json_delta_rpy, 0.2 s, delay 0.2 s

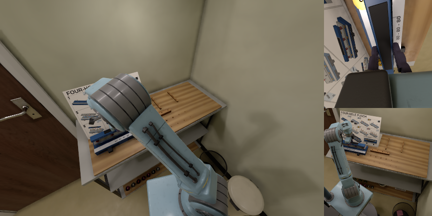R 456 343 109, 2 -8 -100, -94 -34 1, 30. Head -12 45. Camera 20 168 642, 69 -14 -71, -20 -98 0

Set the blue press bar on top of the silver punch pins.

{"arm": {"grip": 0.62}}
